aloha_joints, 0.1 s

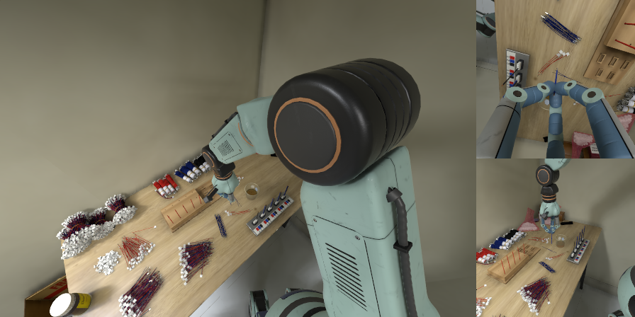R joints -32 26 110 -11 40 17, 382 229 190, 0 -6 -100, 92 39 -2, 0, tips 0 -9 147, 6 3 145, -5 3 145. Torso joints 288. Base. Camera 49 206 796, 65 -3 -76, -5 -100 0
[-0.556, 0.454, 1.925, -0.190, 0.698, 0.304, 0.00, 0.000, -0.009, 0.147, 0.006, 0.003, 0.145, -0.005, 0.003, 0.145, 0.288, 0.000, 0.000, 0.000]

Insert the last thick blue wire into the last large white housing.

[-0.504, 0.398, 2.038, -0.196, 0.652, -0.052, 0.00, 0.000, -0.003, 0.144, -0.001, -0.001, 0.141, 0.002, -0.002, 0.140, 0.288, 0.000, 0.000, 0.000]
